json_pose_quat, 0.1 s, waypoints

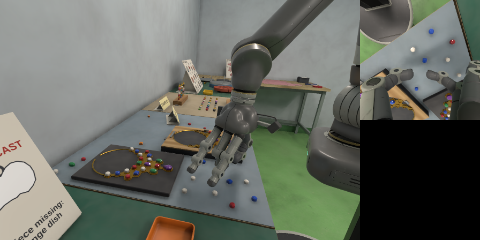R 347 263 845, 2 6 -100, 25 97 7, 28, tips 0 -27 158, 30 120 162, 0 24 161, -30 124 157. Base. Camera 217 747 1134, 50 -80 -33, -84 -54 5
{"arm": {"position": [0.347, 0.263, 0.845], "rotation": [0.008, 0.127, 0.991, 0.032], "gripper": 0.028, "thumb": [0.000, -0.027, 0.158], "index": [0.030, 0.120, 0.162], "middle": [0.000, 0.024, 0.161], "ring": [-0.030, 0.124, 0.157]}, "base": [0.000, 0.000, 0.000]}

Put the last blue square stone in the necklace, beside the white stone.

{"arm": {"position": [0.336, 0.285, 0.829], "rotation": [0.008, 0.148, 0.988, 0.042], "thumb": [0.000, -0.028, 0.159], "index": [0.030, 0.123, 0.159], "middle": [0.000, 0.025, 0.160]}, "base": [0.000, 0.000, 0.001]}
